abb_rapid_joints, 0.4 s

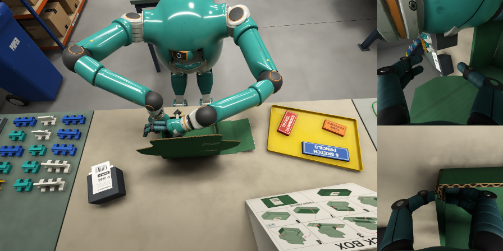R joints 127 57 -103 106 97 -70 -21, 503 -120 17, 7 -6 -100, -7 100 -6, 4, tips 0 -7 127, 12 15 130, -12 15 129. L joints 98 43 -59 87 107 -38 -44, 583 -127 141, 13 -89 -44, 16 45 -88, 66, tips 0 42 141, 12 -41 143, -12 -41 143. Torso joints 384. Base. Camera 863 71 785, -45 -8 -89, -1 100 -9
T_ROB_R: MoveAbsJ [127.2,56.7,-102.7,106.3,97.1,-69.7,-20.7], vmax, fine, tool0;
T_ROB_R: g_MoveTo 4.3;
T_ROB_R: Set_thumb [0.0,-6.8,127.0];
T_ROB_R: Set_index [11.5,14.8,129.9];
T_ROB_R: Set_middle [-11.5,14.6,129.5];
T_ROB_L: MoveAbsJ [97.8,42.9,-59.0,86.8,107.4,-38.2,-43.9], vmax, fine, tool0;
T_ROB_L: g_MoveTo 65.9;
T_ROB_L: Set_thumb [0.0,42.1,141.3];
T_ROB_L: Set_index [11.5,-40.9,142.7];
T_ROB_L: Set_middle [-11.5,-40.9,142.5];
Set_torso [384.1];
Set_base [0.0,0.0,0.0];

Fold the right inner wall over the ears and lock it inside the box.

T_ROB_R: MoveAbsJ [127.1,56.6,-102.8,106.2,97.0,-69.7,-20.7], vmax, fine, tool0;
T_ROB_R: g_MoveTo 0.0;
T_ROB_R: Set_thumb [0.0,-0.9,123.1];
T_ROB_R: Set_index [11.5,7.7,127.0];
T_ROB_R: Set_middle [-11.5,6.5,125.6];
T_ROB_L: MoveAbsJ [96.3,41.9,-59.5,86.3,106.0,-36.8,-44.3], vmax, fine, tool0;
T_ROB_L: g_MoveTo 66.2;
T_ROB_L: Set_thumb [0.0,42.2,141.3];
T_ROB_L: Set_index [11.5,-41.3,142.7];
T_ROB_L: Set_middle [-11.5,-41.2,142.5];
